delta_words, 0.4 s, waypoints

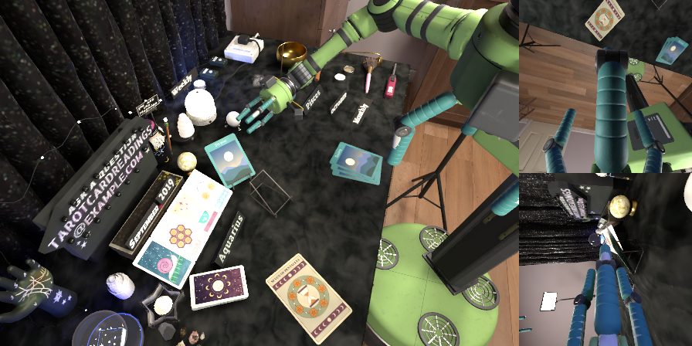R -47 614 644, -69 14 -71, -33 81 48, 39. L 191 259 203, 0 100 0, -40 0 91, 102. Camera 715, -2 80 61, 100 2 0

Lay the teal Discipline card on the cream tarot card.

R left 21 down 26 near 20 tipnear 1 L right 0
